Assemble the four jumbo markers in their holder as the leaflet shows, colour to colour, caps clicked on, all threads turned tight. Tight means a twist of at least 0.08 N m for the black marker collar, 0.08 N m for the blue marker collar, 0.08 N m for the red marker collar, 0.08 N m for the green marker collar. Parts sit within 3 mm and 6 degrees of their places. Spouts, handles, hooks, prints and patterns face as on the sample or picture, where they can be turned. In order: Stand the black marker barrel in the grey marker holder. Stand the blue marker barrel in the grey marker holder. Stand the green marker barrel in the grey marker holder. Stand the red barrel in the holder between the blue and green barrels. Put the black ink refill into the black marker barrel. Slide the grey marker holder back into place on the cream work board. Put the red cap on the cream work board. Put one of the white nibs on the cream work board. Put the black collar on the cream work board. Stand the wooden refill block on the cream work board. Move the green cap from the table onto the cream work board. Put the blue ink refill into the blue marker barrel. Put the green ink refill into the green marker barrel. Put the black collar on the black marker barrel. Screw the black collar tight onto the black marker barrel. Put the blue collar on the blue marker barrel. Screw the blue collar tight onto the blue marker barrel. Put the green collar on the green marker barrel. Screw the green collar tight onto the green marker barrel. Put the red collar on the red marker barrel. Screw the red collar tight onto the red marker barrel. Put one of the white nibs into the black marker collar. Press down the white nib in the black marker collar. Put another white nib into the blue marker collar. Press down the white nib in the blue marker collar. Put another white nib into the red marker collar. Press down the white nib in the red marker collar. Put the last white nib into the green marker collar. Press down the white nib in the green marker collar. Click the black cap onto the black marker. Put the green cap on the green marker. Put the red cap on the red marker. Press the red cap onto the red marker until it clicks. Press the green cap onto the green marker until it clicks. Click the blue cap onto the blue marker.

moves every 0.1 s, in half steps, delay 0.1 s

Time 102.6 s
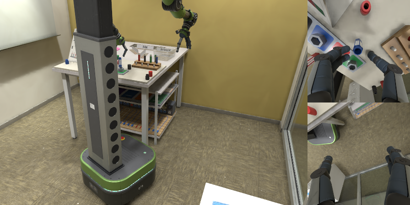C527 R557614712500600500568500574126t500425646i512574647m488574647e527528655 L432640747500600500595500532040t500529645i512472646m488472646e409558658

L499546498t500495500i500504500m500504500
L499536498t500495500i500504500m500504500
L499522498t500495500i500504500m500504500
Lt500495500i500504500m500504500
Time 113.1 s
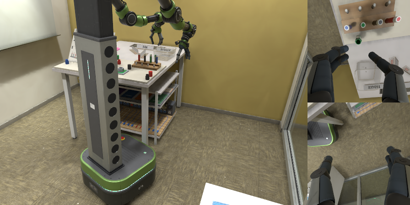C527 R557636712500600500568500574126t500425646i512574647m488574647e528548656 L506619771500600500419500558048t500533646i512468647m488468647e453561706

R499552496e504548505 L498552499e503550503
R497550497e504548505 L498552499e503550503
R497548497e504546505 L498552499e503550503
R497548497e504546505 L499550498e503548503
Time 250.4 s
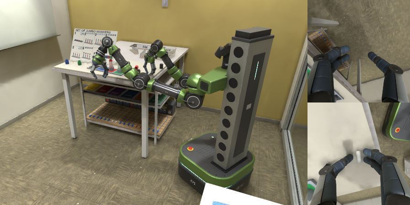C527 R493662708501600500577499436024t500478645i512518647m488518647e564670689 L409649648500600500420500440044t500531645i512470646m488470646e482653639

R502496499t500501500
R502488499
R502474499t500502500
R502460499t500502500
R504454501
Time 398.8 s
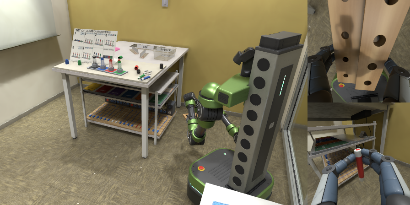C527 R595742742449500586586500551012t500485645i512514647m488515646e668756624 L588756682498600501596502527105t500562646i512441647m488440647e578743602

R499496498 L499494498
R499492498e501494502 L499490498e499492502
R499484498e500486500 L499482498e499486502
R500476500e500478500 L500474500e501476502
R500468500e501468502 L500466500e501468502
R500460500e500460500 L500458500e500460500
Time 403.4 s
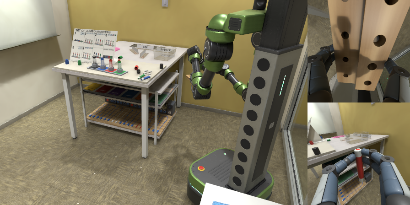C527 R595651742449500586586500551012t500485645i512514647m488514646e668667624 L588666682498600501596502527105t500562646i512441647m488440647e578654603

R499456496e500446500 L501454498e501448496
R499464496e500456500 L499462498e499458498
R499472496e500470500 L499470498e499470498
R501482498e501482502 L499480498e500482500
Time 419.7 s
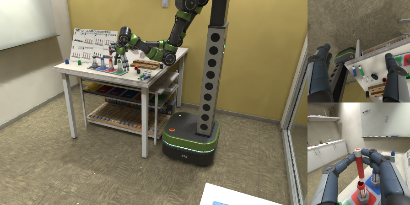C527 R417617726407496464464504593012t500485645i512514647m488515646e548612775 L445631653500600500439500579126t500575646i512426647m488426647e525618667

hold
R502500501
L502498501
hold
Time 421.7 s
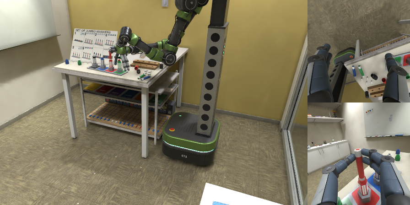C527 R417625725408493461461504592012t500485645i512514647m488515646e545610775 L445631653500600500438499578126t500575646i512426647m488426647e526618667

R505562503
R502540501
R502520501
hold
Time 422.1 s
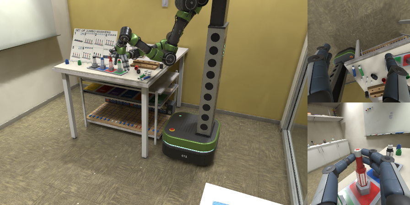C527 R417635725408493461461505592012t500485645i512514647m488515646e541608774 L445631653500600500438499578126t500575646i512426647m488426647e526618667

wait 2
Rt500506498i500494498m500496499
Rt500502499i500498499m500499499
Rt500499500i500501500m500501500
Rt500498500i500502500m500502500
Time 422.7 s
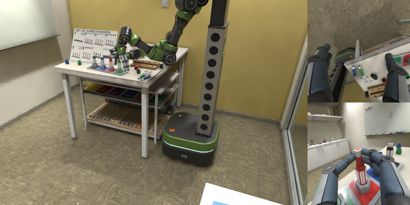C527 R417636725408493461461504592013t500485645i512514647m488515646e541607774 L445631653500600500438499578126t500575646i512426647m488426647e526618667

Rt500497500i500503500m500503500
Rt500496500i500504500m500505500
Rt500488500i500513500m500512500
Rt500488500i500513500m500512501
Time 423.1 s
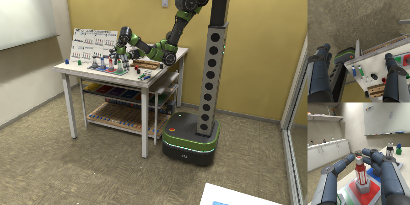C527 R417636725408493461461504592019t500481645i512517647m488518646e541607774 L445631653500600500438499578126t500575646i512426647m488426647e526618667

Rt500490500
hold
Rm500502500
hold
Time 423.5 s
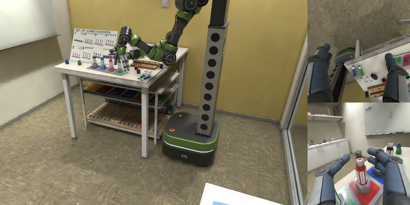C527 R417636725408493461461504592043t500469645i512529647m488530647e541607774 L445631653500600500438499578126t500575646i512426647m488426647e526618667

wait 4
R502496501
R502486501
R502472501
R502450501
R502436501
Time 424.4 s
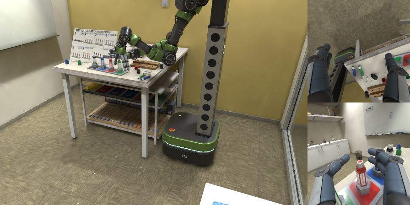C527 R417634725408493461461504592044t500469645i512530647m488530647e542608774 L445631653500600500438499578126t500575646i512426647m488426647e526618667

R504432501
R504442501
R502460501
hold
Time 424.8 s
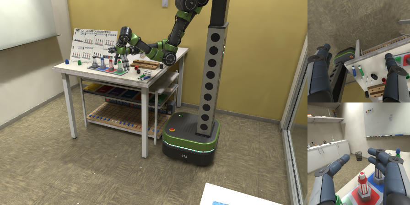C527 R417624725408493461461504592044t500469645i512530647m488530647e545610775 L445631653500600500438499578126t500575646i512426647m488426647e526618667

hold
hold
hold
R512472497502486508500
R521446492505470517500
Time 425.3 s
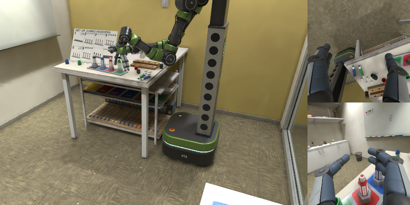C527 R417622725408493461461504592044t500469645i512530647m488530647e546610775 L445631653500600500438499578126t500575646i512426647m488426647e526618667

R535424490514452529500
R548420493525440537500
R559434503536434542500
R566456513548434545500
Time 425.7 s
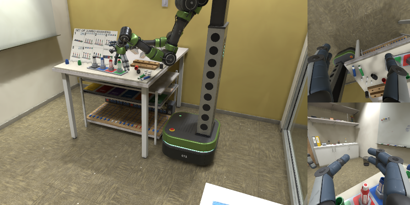C527 R423611723423485438439489578044t500469645i512530647m488530647e542608777 L445631653500600500438499578126t500575646i512426647m488426647e526618667

R564486528558440546500
R557512540569446545500
R543536557577454545500
R530554571581460544500
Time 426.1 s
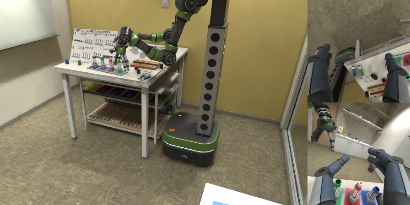C527 R433609726451494413426450545044t500469645i512530647m488530647e535603781 L445631653500600500438499578126t500575646i512426647m488426647e526618667

R513564586584468543500
R499570594586476541500
R487570603588482540500
R480568609590486540500
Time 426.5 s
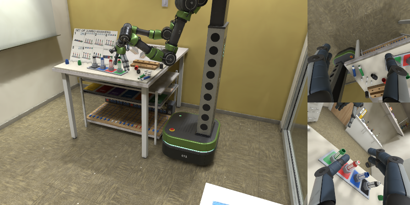C527 R435621739465527411437422501044t500469645i512530647m488530647e530600785 L445631653500600500438499578126t500575646i512426647m488426647e526618667

R476564615590488540500
R476558615592488539500
R483552612593488535500
R494550605595486530500
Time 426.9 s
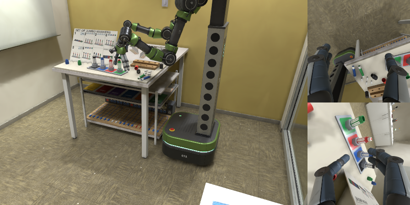C527 R432632758462561430456422456044t500469645i512530647m488530647e530599785 L445631653500600500438499578126t500575646i512426647m488426647e526618667

R513548600595482522500
R528546594595476513500
R544544592592468504500
R548538593590460496500
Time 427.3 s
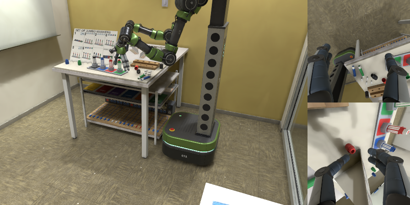C527 R434641776460585465471452417044t500469645i512530647m488530647e535603782 L445631653500600500438499578126t500575646i512426647m488426647e526618667

R543530596586452487500
R531522599580446482500
R509514601573438478500
R489510603566430476500
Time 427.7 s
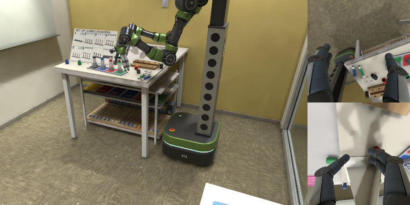C527 R440646792472596499494497400044t500469645i512530647m488530647e540607779 L445631653500600500438499578126t500575646i512426647m488426647e526618667

R465506601555422474500
R447506595543416476500
R435512588529412476500
R429516580514410475500
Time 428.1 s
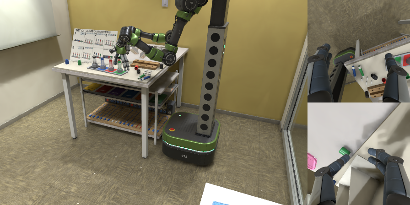C527 R435648809483597518539524411044t500469645i512530647m488530647e539606781 L445631653500600500438499578126t500575646i512426647m488426647e526618667

R434520568502412477500
R443520557490416478500
R458518545485430483500
R474514532482448488500
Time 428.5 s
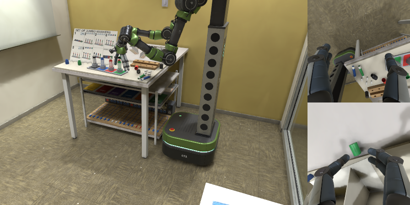C527 R425651820490599512579515441044t500469645i512530647m488530647e531600789 L445631653500600500438499578126t500575646i512426647m488426647e526618667

R486508518488468495500
hold
hold
hold
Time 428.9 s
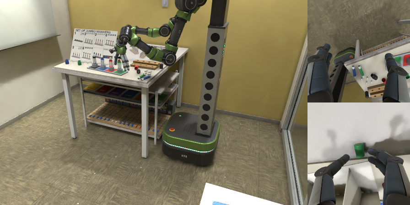C527 R422653823492600505589509456044t500469645i512530647m488530647e527595795 L445631653500600500438499578126t500575646i512426647m488426647e526618667

hold
R502500501
R502508501
R502520499498498499500
R502536499
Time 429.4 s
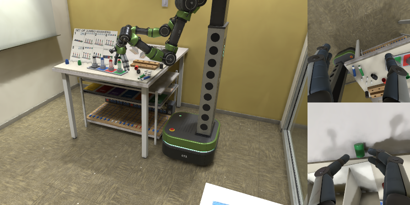C527 R422653823492600504589509456044t500469645i512530647m488530647e527595795 L445631653500600500438499578126t500575646i512426647m488426647e526618667

R502548499497496497500
R502550499499494498500
R502544499499494498500
R502532499
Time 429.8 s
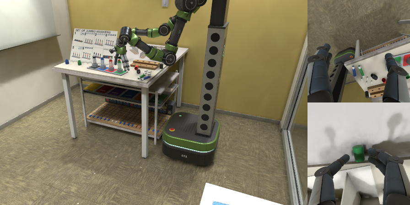C527 R422660823494600503590507458044t500469645i512530647m488530647e525593796 L445631653500600500438499578126t500575646i512426647m488426647e526618667

hold
hold
R502500501
hold
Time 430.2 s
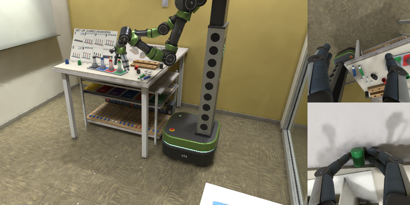C527 R422665823494600503591507459044t500469645i512530647m488530647e524592796 L445631653500600500438499578126t500575646i512426647m488426647e526618667

hold
Rt500504500i500495500m500495500
Rt500505500i500494500
Rm500495500
Rt500505500i500494500m500495500
